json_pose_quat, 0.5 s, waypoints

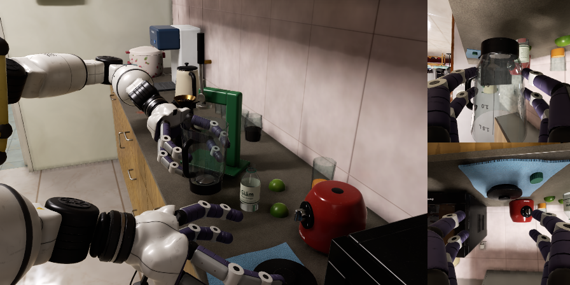R 861 -103 143, 83 41 -39, -44 90 0, 174, tips 30 -100 235, 29 100 235, -29 100 234, -29 -100 234. L 700 283 167, 73 -59 -35, 63 78 0, 115, tips 30 72 235, 29 -69 234, -29 -70 234, -29 75 234. Camera 891 -661 627, -15 91 -40, 99 17 1
{"right": {"position": [0.861, -0.103, 0.143], "rotation": [0.538, -0.188, 0.812, 0.126], "gripper": 0.174, "thumb": [0.030, -0.100, 0.235], "index": [0.029, 0.100, 0.235], "middle": [-0.029, 0.100, 0.234], "ring": [-0.029, -0.100, 0.234]}, "left": {"position": [0.700, 0.283, 0.167], "rotation": [0.538, 0.274, 0.774, -0.189], "gripper": 0.115, "thumb": [0.030, 0.072, 0.235], "index": [0.029, -0.069, 0.234], "middle": [-0.029, -0.070, 0.234], "ring": [-0.029, 0.075, 0.234]}}

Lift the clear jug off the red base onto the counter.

{"right": {"position": [0.862, -0.103, 0.143], "rotation": [0.538, -0.188, 0.812, 0.125]}, "left": {"position": [0.698, 0.284, 0.105], "rotation": [0.535, 0.275, 0.776, -0.190], "gripper": 0.101, "thumb": [0.030, 0.047, 0.232], "index": [0.029, -0.029, 0.228], "middle": [-0.029, -0.030, 0.229], "ring": [-0.029, 0.032, 0.229]}}
